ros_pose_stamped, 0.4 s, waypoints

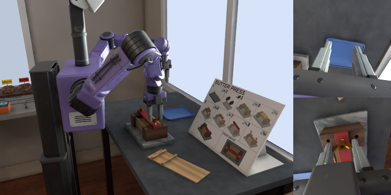R 358 -62 131, 0 0 -100, -97 -24 0, 41. L 480 361 181, 0 0 -100, 97 23 0, 44. Base. Camera 163 -1246 651, 13 93 -33, 99 -14 -3
right_pose: {position: {x: 0.3582, y: -0.0624, z: 0.1306}, orientation: {x: 0.788, y: -0.615, z: 0.000, w: 0.000}}
right_gripper: {position: 0.0408}
left_pose: {position: {x: 0.4801, y: 0.3612, z: 0.1813}, orientation: {x: -0.622, y: -0.783, z: 0.000, w: 0.000}}
left_gripper: {position: 0.0440}
base: {forward: 0.0000, left: 0.0000, turn_left: 0.000}

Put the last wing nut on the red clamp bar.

right_pose: {position: {x: 0.3581, y: -0.0622, z: 0.1226}, orientation: {x: 0.788, y: -0.615, z: 0.000, w: 0.001}}
right_gripper: {position: 0.0014}
left_pose: {position: {x: 0.4801, y: 0.3613, z: 0.1813}, orientation: {x: -0.622, y: -0.783, z: 0.000, w: 0.000}}
